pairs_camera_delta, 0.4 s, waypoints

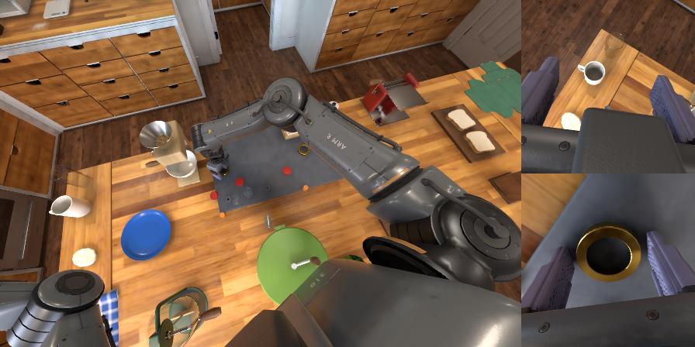R -176 -20 809, 0 36 93, 39 -86 33, 74. L -698 48 266, -45 -25 86, 77 -59 23, 94. Base. Head -39 69. Camera 1688, 0 -36 -93

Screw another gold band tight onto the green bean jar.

R: position x=+0 y=+0 z=+0 grip=-21 | L: position x=+0 y=+0 z=+0 | base forward=+0 left=+0 turn_left=+0.0
